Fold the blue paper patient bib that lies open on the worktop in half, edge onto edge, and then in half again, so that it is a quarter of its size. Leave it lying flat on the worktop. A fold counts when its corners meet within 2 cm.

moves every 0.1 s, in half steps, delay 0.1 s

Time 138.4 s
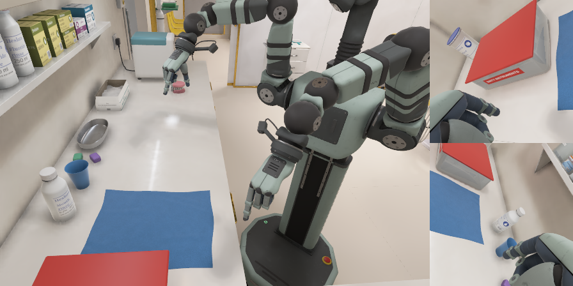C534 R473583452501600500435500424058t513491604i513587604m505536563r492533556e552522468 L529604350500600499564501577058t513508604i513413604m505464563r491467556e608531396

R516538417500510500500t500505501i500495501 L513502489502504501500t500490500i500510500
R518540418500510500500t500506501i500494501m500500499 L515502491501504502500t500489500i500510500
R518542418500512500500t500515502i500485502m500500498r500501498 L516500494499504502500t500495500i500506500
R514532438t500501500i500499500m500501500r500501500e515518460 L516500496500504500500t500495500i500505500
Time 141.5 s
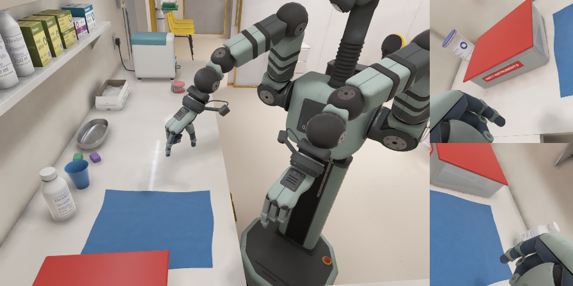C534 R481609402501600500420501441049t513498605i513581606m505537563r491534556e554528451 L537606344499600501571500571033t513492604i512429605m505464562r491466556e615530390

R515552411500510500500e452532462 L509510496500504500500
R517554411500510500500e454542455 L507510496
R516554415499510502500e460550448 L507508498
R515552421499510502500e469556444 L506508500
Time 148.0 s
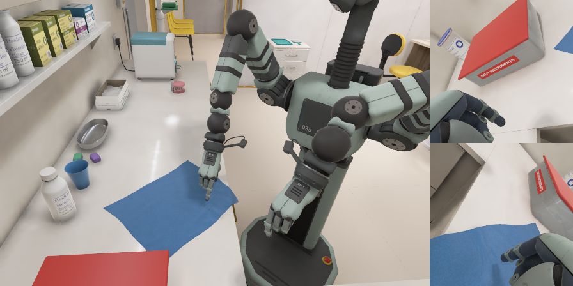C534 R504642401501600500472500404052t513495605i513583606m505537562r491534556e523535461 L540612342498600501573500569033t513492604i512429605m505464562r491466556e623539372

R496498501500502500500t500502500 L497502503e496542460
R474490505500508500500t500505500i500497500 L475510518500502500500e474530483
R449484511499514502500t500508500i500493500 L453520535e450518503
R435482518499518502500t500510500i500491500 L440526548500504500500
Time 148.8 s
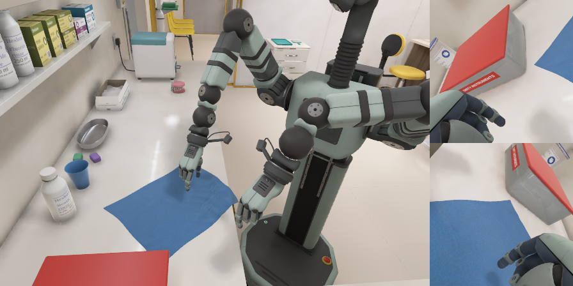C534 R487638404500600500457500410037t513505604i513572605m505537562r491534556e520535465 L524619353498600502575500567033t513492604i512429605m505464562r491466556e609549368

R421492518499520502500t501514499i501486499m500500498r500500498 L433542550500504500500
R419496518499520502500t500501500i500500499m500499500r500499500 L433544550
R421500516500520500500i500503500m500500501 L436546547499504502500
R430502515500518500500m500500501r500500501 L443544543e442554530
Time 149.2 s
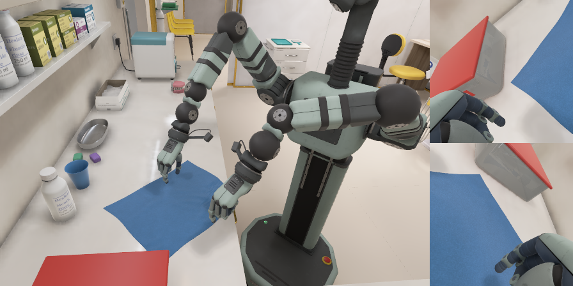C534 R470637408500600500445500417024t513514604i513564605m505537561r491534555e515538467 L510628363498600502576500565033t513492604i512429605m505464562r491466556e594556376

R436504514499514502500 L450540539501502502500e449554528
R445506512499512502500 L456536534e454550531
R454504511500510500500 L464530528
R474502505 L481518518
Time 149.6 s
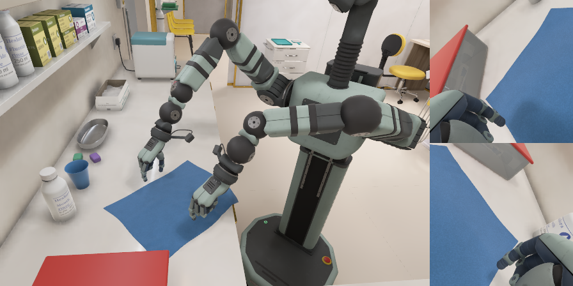C534 R456639411500600500436500423032t512509605i513570605m505537562r491534556e510543467 L498636371497600503577500563033t513492604i512429605m505463562r491466556e583565382

R493500502
R504498499501502502500
R506496500 L507498498500502500500
L504498499
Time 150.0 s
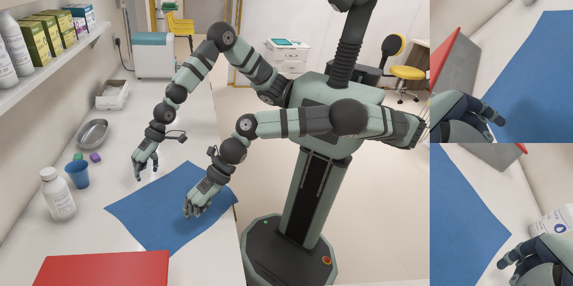C534 R452639412500600500434500425032t512508605i513570605m505537562r491534556e509544466 L495639373497600503577500564033t513492604i512429605m505464562r491466556e581568385

hold
hold
hold
R506496500
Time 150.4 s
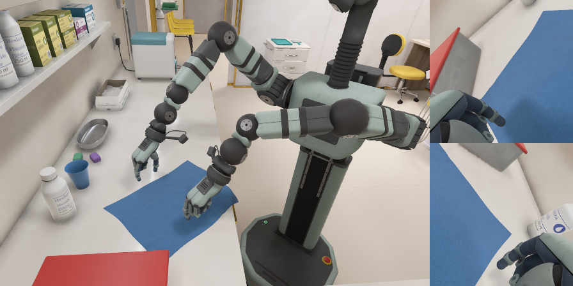C534 R452639412499600500433500426032t512508605i513570605m505537562r491534556e509544466 L495639373498600503578500563033t513492604i512429605m505464562r491466556e581568385

L506498500
hold
hold
R506500500 L504498499500498500500
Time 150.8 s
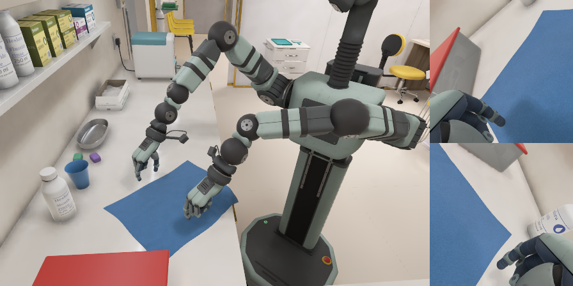C534 R453639411499600500433500426032t512508605i513570605m505537562r491534556e509544466 L495639373498600503578500563033t513492604i512429605m505464562r491466556e581568385

R517508498498500499500 L514508495498492499500
R526518495498502499500 L523516492496486499500
R524526494 L521522491496488499500
R518528496500502500500 L512524495498494499500
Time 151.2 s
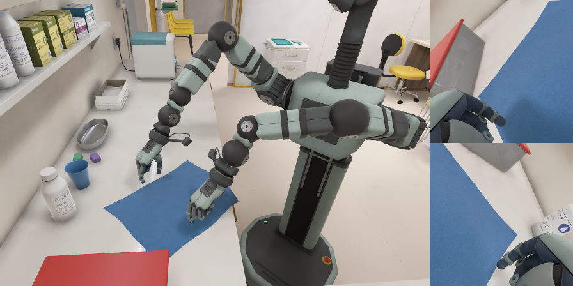C534 R456642411500600500433500426032t512508605i513570605m505537562r491534556e509544466 L497641372498600501574501568033t513492604i512429605m505464562r491466556e581568385

R511526499 L507524498
R506522502 L504520499500498500500
R504518501 L504514501
R502514501 L504512501
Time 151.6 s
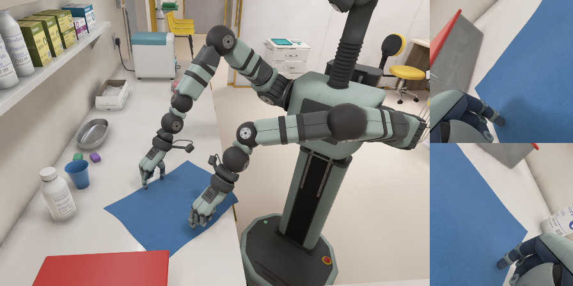C534 R457647410500600500432500427032t512508605i513570605m505537562r491534556e508546464 L498646371498600501572501569033t513492604i512429605m505463562r491466556e580571384

R502506501
hold
L502500501
hold
hold
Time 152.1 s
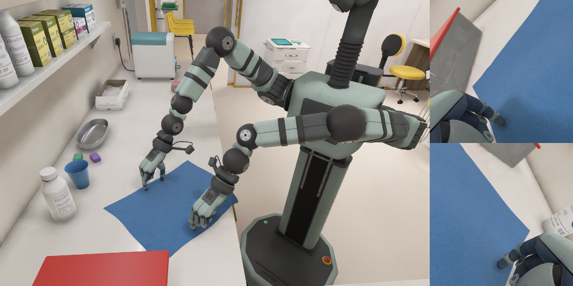C534 R457648410500600500432500427033t512508604i513570605m505537562r491534556e507547463 L498647371498600500572501569033t513492604i512429605m505464562r491466556e580572384

Rt501500500 L502502501
L502506501t499500500
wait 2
R501504498t501502500i500499500 L501506498t500498500i501502500
R499504498t500506500i499495500 L501504498t500495500i500505500
R499504498t500506500 L499504498i500505500
R499504496i500495500 L499504496t500495500i500505500
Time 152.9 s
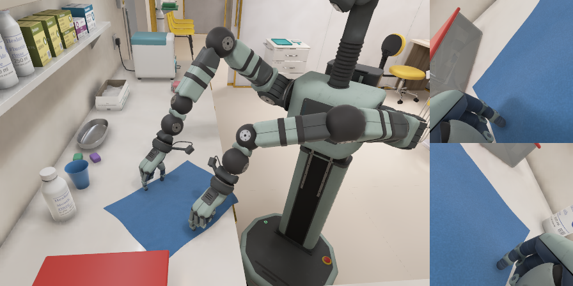C534 R457648410500600500432500427032t512508604i513569606m505537562r491534556e507548463 L498647371498600500572501569032t512492604i512431605m505464562r491466556e579572385

R497504497i500495500 L499504496t500495500i500505500
R497504497t500505500i500494500 L499504496i500505500
R499504498t501505500i500494500 L499504496t500496500i500505500
R499504498i500494500 L499504496t500496500i500505500
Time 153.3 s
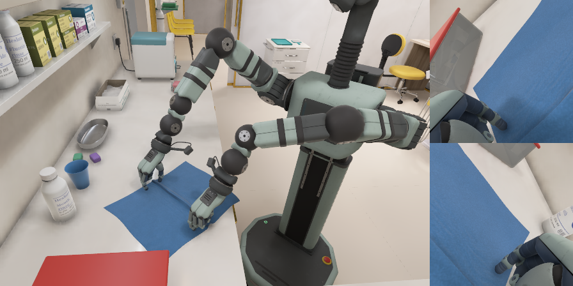C534 R456648409500600500432500427026t512511604i512563606m505537562r491534556e507548462 L497647370498600500572501569025t512488604i512436605m505464562r491466556e579573385

R499504498t501505500i500494500 L499504496t500496500i500505500
R499504498i500493499 Lt500496500i500505500
R499506498t500505500i500493499 L501506496t500495500i500505500
R499506498i500494500 L501506496i500505500
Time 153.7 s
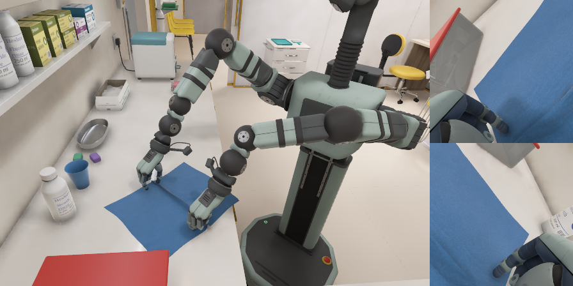C534 R455648409500600499432499427020t512514604i512557606m505537562r491534556e507549462 L496647369498600500572501569020t512485604i512440605m505464562r491466556e579573385

R499504496t500505500i500496500 L499506496t500495500i500505500
R497506495t500505500i500496500 L499506496t500495500i501505500
R497506495t501505500i501495500 L499506496t500495500i501505500
R497506497t501506500i501495500 L499506498t500495500i501505500
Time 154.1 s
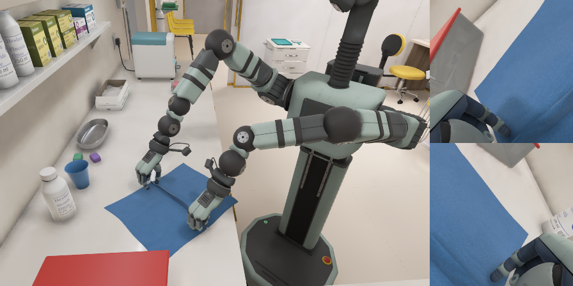C534 R455648408500600500432500427015t512516605i513551605m505537562r491534556e507549461 L496647369498600500572501569013t512481605i513446605m505464562r491466556e578574386

R497506497t501507500i501495500 L499506498t500495500i500505500
R499506498t500507500i500495500 L499506498t500495500i500505500
R499506496t500507500i500495500 L499506498t500494500i500506500
R499506496t500507500i501495499 L499506498t500494500i501506500
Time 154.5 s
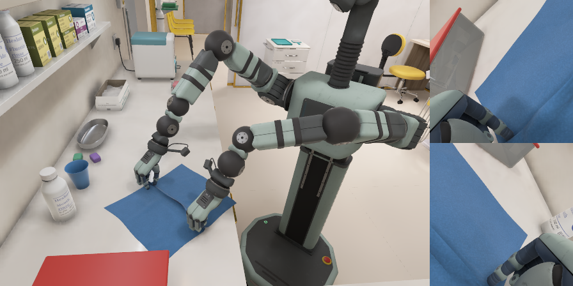C534 R454648407500600500432500427009t513520605i514545606m505537562r491534556e506550461 L495647368498600500572501569006t513476605i513451606m505464562r491466556e578575386

R499504498t500508499i501495498 L501504498t500494500i501506499
R500502500t501508499 L502502501t500494499i501507498
R500498500t500508499 L502498499t500493499i501506498
R502490501i500501501 L502492499t500493499
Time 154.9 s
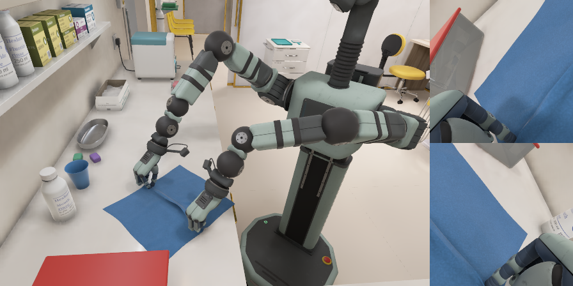C534 R454648407500600500432500427000t512526605i515539604m505537562r491534556e506550460 L494647368498600501572501569000t512471605i514458605m505464562r491466556e578575387

R502480501t500506500 L504482499t500496500
R504472501t501506500i500499500 L506472502t501492497i501505498
R506468502t501506500i500497499 L506468502t502482493i503516493m500500498r500500498
R504468501t500508500 L504468501t504472487i505526486m500500497
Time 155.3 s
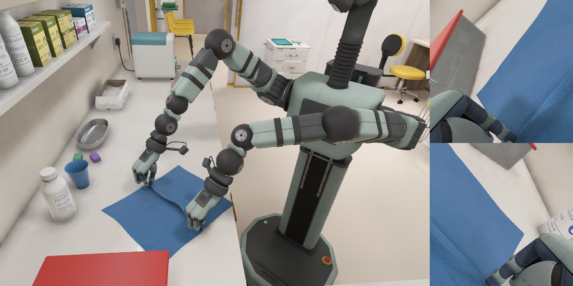C534 R453645406500600500432500427000t512530605i515542605m505537562r491534556e508548462 L494644367498600501572501569000t512469605i514457605m505464562r491466556e578573387

R502480501t501509499 L504480499t504470485i506528484r500500497
R502492501t501510497i501493498 Lm500500497
Rt503522491i504481491m500500498r500500498 Lr500500498
Rt505532485i506472484m500500497 Lm500500497r500500498
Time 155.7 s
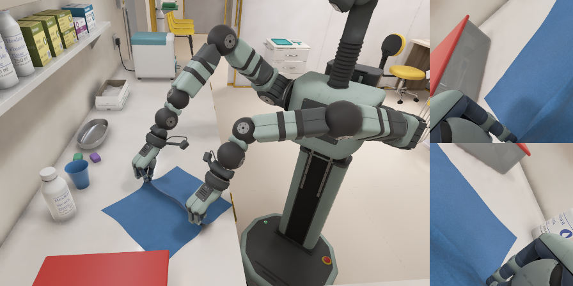C534 R453641407500600500432500427000t511532606i514543605m505537562r491534556e509546463 L494640367498600500572501569000t512469605i514458605m505463559r491466553e579571387

Rt505534484i507470482r500500497 L504498501t504469485r500500498
Rm500500497 Lm500500497r500500498
Rt507532484i506471482r500500498 Lr500500498
Rm500500497r500500498 Lm500500498r500499498
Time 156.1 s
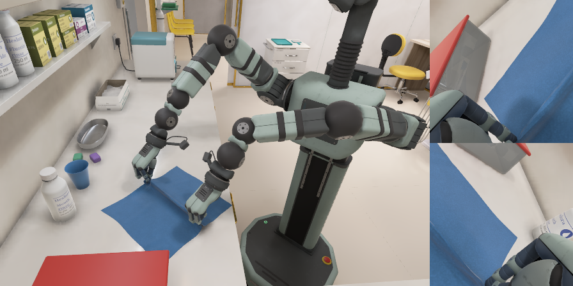C534 R454641406500600499432499427000t508535605i515539604m505537559r491534553e509546463 L494640367498600501572501569000t512469605i514458605m505463556r491466550e579570387

Rt510524488i504484488r500500498 Lm500499498r500499498
Rt508519490i502490492m500500498r500500498
Ri502491493m500500498r500500498 Lr500499499
Rm500500498r500501498 Lr500499499
Rt506490504i497518509m500498500r500501500
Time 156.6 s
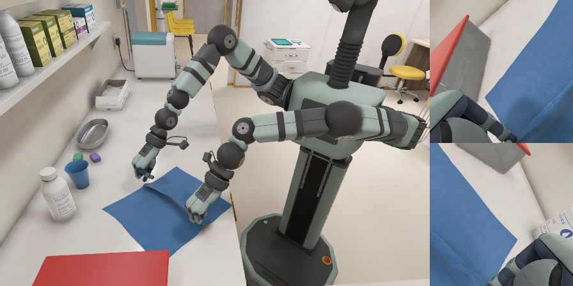C534 R453641407500600500432500427000t507547600i518524596m505539557r491534550e509546463 L494640367498600500572501569000t512469605i514458605m505462553r491465548e579570387

Rm500497502r500500503 Lr500499499
Rm500497503r500499504
Rm500498503r500499504
Rm500499503r500500503
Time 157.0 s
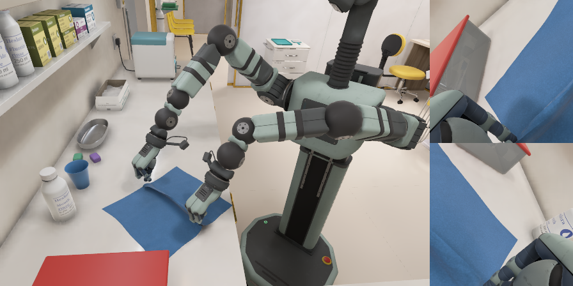C534 R453641407500600500432500427000t507542602i516534602m505537558r492534552e509546463 L494640367498600500572501569000t512469605i514458605m505462553r491464547e579570387

Rt505495502
Rm500500502r500500502
Ri500507503
Rt505496502
Rm500500501
Rt504496502
Ri500506502
L504500501
R502508501t504500500i501503501 L504510501501500498500
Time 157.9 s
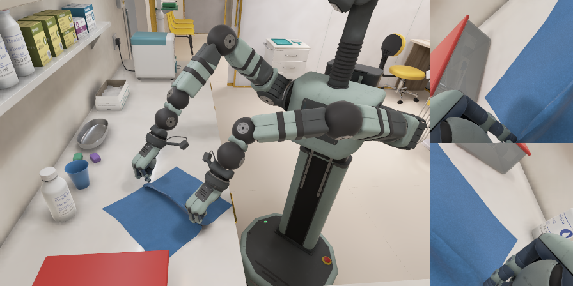C534 R453641407500600500432500427000t507540603i516536603m505536562r492534556e509546463 L494640367498600500572501569000t512469605i514458605m505462553r491464547e579570387

R502520501t504501500i501502501m500500499r500500498 L504522501
R502526501m500500498 L502528501
R502524499t503500500m500500497r500500497 L502526501
R504520499t504503500i501496499 L504520501
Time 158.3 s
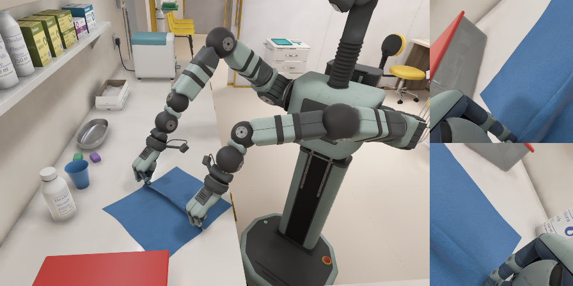C534 R453645407500600500432500427000t508541603i517537603m505537561r492534554e508548462 L494644367499600501572500569000t512469605i514458605m505462553r491464547e578573387

R504514501t505513495i502487493m500500497r500500498 L506514502
Rt506522489i503479486r500500498 L506508502
Rt507523488i504480486m500500497r500500498
Rr500500498
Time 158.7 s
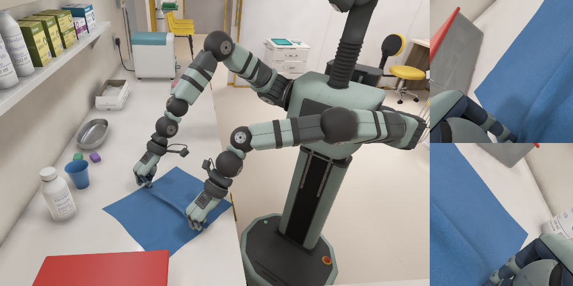C534 R453648407500600500432500427000t507544602i516531601m505537559r492534552e506550461 L494647367499600501572500569000t512469605i514458605m505462553r491464547e577575387

R502500499i504486490m500500498r500500498
Ri503488491m500500498r500501498
Rt508510496i501497498m501499499r500500499 Lt503478490i504519490m500500501r500501501
R504498501t505486503i497519506m501498502r500500503 L506504502t501500498i500496499m500501505r500502505
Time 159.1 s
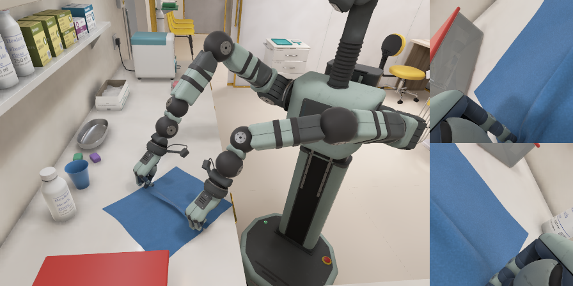C534 R453648407500600500432500427000t507547601i517527598m505539557r492534549e506550460 L494647367499600501572500569000t512469605i514458605m505462553r491464547e577575387

R505498503t503467504i495537507m500499502r500500506 L507504504t500519500i498474501m500501507
R507498504t503462503i496538505m500498504r500500506 L509504504t501524499i499473500m500500505r500502506
R507500506t505462502i497532504 L509504504t501527500i499470499m500499503r500500505
R507504506t507472498i500514500 L507504504t500517499i499477498m500500502r500500504
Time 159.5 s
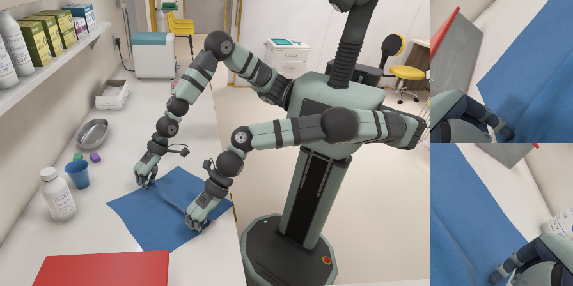C534 R454648407500600499432499427010t508525604i513556606m505538560r492534554e507549461 L495647368499600501572500569015t513481605i513443605m505463559r491466552e578574387

R507504506t506480497 L505504503t500505500i500483498m500500503r500500502
R507504506t505488498 L507502504
R507502506t504495499 L509502504t500496500i500506501m500500501
R509500506t499506502i500494500 L511502505t500490500i500517502m500500499r500500498
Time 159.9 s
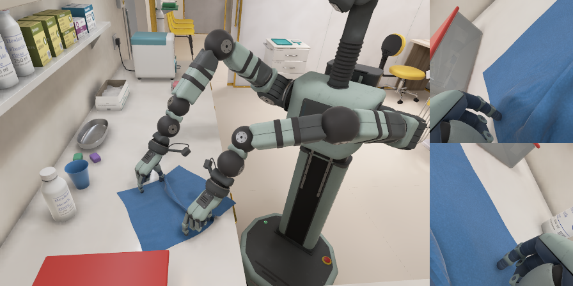C534 R455648408500600500432500427044t515497602i513570606m505537562r492534555e507549461 L495647369499600501572500569040t513494604i513419603m505463562r491466556e578574386

R507496506t497522502i501482498m500500498r500500498 L509498504t501485499i501523501m500500497
R505490503t498533499i502473494m500500497 L505492503t500501500i500503500m500501500r501500500
R502486501t500531496i503476493r500500498 L502486501t500499500i500503500r500500501
R501482498t499498500i499513502m500500502r500500502 L501480498t500494499i500506499m500500499r500500499
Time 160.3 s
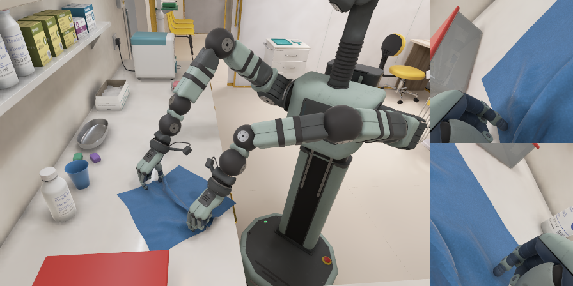C534 R455647409500600500432500427019t514514604i514554604m505537560r492534554e507548462 L497647369499600501572500569021t513483604i513437605m505463561r492466554e579573386

R499480498t498484502i498524505m500500502 L501478496t500504500i500497500m500500501r500500501
R497480495t498482502i498523503 L499482496t500507500i500493500
R497486495i499510500m500500501 L497488495r500500501
R498494493 L497496495
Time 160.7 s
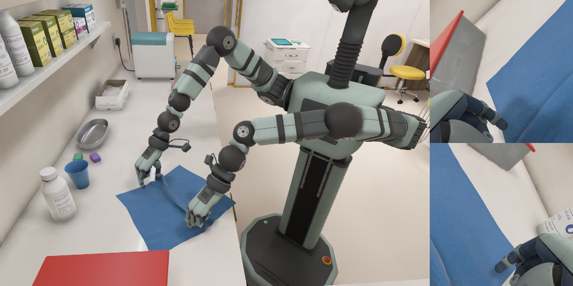C534 R455644408500600500432500427028t513512605i513567606m505537561r492534556e508546463 L496643369499600501572500569026t513487604i513433605m505464562r492466555e579571387

hold
R501500498 L502500499
L502500499
hold
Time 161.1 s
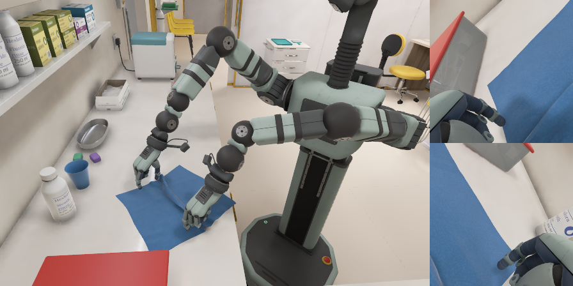C534 R454644407500600500432500427033t512508604i512570605m505537562r492534556e508547462 L495643368499600501572500569032t513491604i513430605m505464563r492466555e578572387

hold
hold
R502486494500506500500 L514480518500512500500
R499476487502514501500 L524462535501524498500
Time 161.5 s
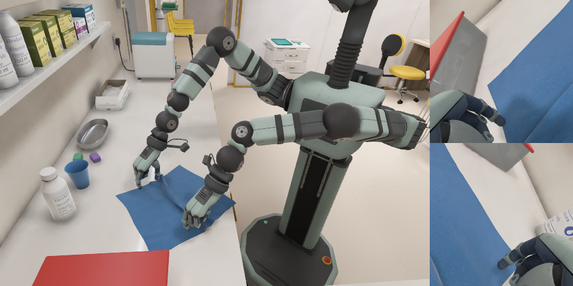C534 R454644407500600500432500427033t512508604i512570605m505537562r492534556e508547462 L495643368499600501573500569032t513491604i513430605m505464563r492466555e578572387

R498478483502518501500 L531464554500534500500
R499490481500520500500 L532482566502538501500e528472474
R496498482501522498500 L526494573500538500500e520484480
R494500482501524498500 L518498573501538498500
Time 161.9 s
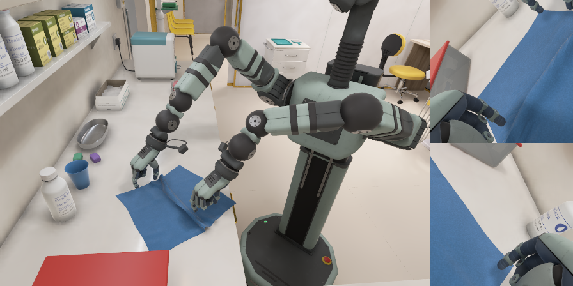C534 R453640403500600500423500437033t512508604i512570605m505537562r492534556e511546459 L500637380500600501587499549032t513491604i513430605m505464563r492466555e585563382

R494500482500524500500 L512498571501540498500
R497500481500522500500 L507498568501540498500
R497498481500522500500 L497498557500540500500
R496504482500522500500 L489500549500540500500
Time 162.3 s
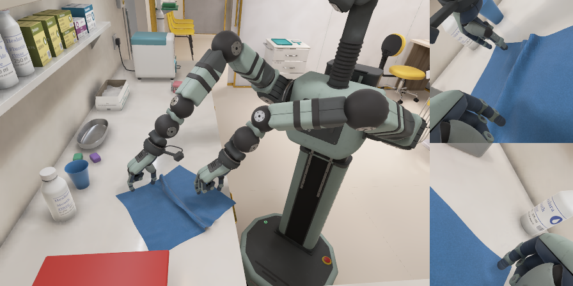C534 R451641400501600501413501450033t512508604i512570605m505537562r492534556e512548453 L502637394502600500597498522032t513491604i513430605m505464563r492466555e587561381

R496512482500522500500 L480506544500540500500
R498522485502518499500 L476512543500540500500
R500522492500512500500 L472518542500538500500
R503520497500504500500 L473524540502536501500
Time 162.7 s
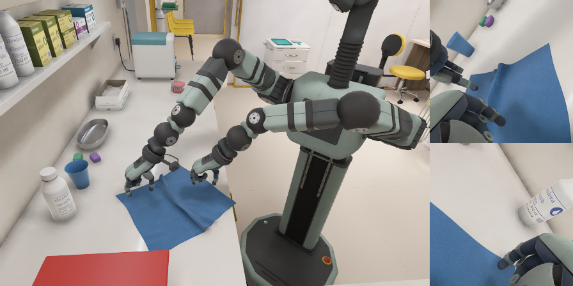C534 R450644396502600501407502463033t512508604i512570605m505537562r492534556e513552447 L497639404502600500600498494032t513491604i513430605m505464563r492466555e584563384

R504516501 L482530528502524501500
R502514501 L494532513500510500500
R502512499 L501530502
R504510499 L504524499
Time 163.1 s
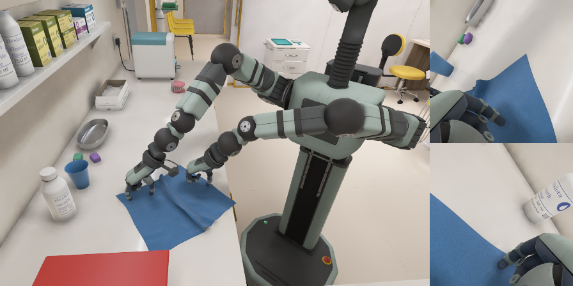C534 R450648396502600501407502464033t512508604i512570605m505537562r492534556e512555445 L493646408502600500598498479032t513491604i513430605m505464563r492466555e580569387

hold
L504506501500500500500
R502506501i501500500 L502506501
Li500500501
R502506501 Li500499501
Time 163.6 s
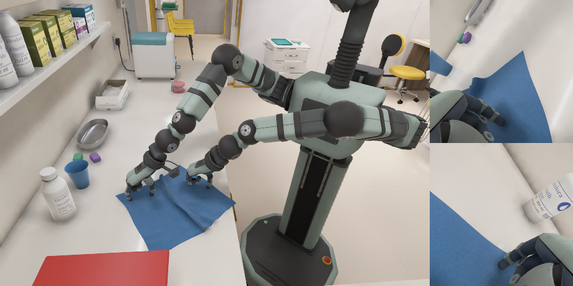C534 R450648396501600501407501464033t512508604i512571605m505537562r492534556e512555445 L493647408501600500598499479032t513491604i513430605m505464563r492466555e579570386

R499506496501496498500 L507506504
R497504489501492498500i502500501 L513506507
R494504484501490498500 L517506515
R491504479502488499500 L522506520
R491506479502486499500 L523506521i502501500
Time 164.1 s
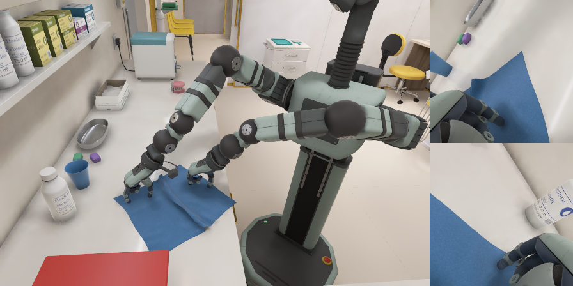C534 R448648394501600500408501460033t512508604i513570605m505537562r492534556e511557445 L494647410501600500598499479033t513492604i511428605m505464563r492466555e580570386

R492506477500486500500 L524506519i502502500
R493506480501486498500i500502500 L522506518i502503500
R493506480501486498500i500503500 L520504518i502504500
R494506482501488498500 L517504515i502505501
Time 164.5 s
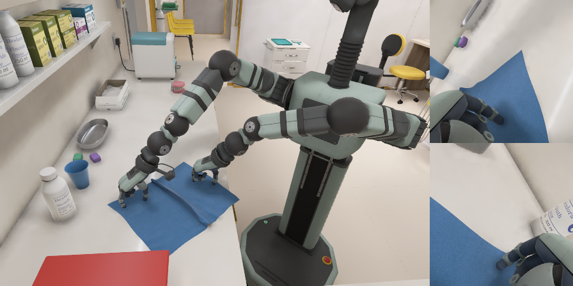C534 R446648389501600501412501452032t512508604i513569606m505537562r492534556e510560443 L498647414500600500598499480034t513492604i512426605m505464563r492466555e581568386

R495506486501492498500 L515506512
Ri500504500 Li501505501e499508496
Li501505500
Li501505500
